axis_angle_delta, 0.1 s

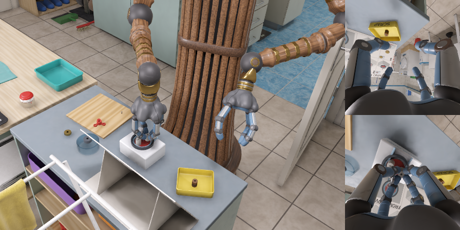R 639 -94 121, 0 0 -100, 63 78 0, 15, tips 0 -20 179, 16 0 179, 0 15 178, -19 -1 179. L 620 223 190, 65 -3 -76, -59 62 -52, 99, tips 0 59 179, 60 0 179, 0 -60 179, -59 0 178. Camera 1584 241 1069, -74 -19 -64, -29 95 5

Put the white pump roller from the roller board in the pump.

right position: 0.0 -0.1 -1.1; rotation: 0.73 -0.68 0.01 0.1; gripper: 0.0; thumb: 0.0 0.9 -0.4; index: -1.0 -0.3 -0.5; middle: 0.0 -0.8 -0.4; ring: 1.3 -0.3 -0.7
left position: 0.0 0.0 0.0; thumb: 0.0 0.0 0.0; index: 0.0 0.0 0.0; middle: 0.0 -0.1 0.0; ring: 0.0 0.0 0.0
